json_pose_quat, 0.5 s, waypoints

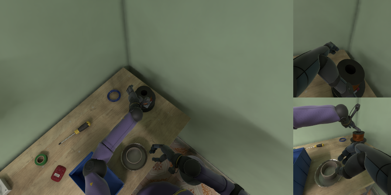R 397 95 166, -10 70 -71, 99 14 0, 18, tips 17 23 106, 26 57 106, 7 57 106. L 735 140 175, 48 -52 -71, -73 -68 0, 83, tips 17 30 90, 26 -113 92, 7 -113 92. Camera 270 166 1049, 45 -6 -89, -7 -100 3
{"right": {"position": [0.397, 0.095, 0.166], "rotation": [0.288, -0.607, -0.697, -0.251], "gripper": 0.018, "thumb": [0.017, 0.023, 0.106], "index": [0.026, 0.057, 0.106], "middle": [0.007, 0.057, 0.106]}, "left": {"position": [0.735, 0.140, 0.175], "rotation": [0.154, 0.847, -0.369, 0.351], "gripper": 0.083, "thumb": [0.017, 0.030, 0.090], "index": [0.026, -0.113, 0.092], "middle": [0.007, -0.113, 0.092]}}

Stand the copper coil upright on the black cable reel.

{"right": {"position": [0.397, 0.096, 0.167], "thumb": [0.017, 0.024, 0.106], "index": [0.026, 0.058, 0.106], "middle": [0.007, 0.058, 0.106]}, "left": {"position": [0.705, 0.171, 0.256], "thumb": [0.016, 0.030, 0.090], "index": [0.026, -0.112, 0.092]}}
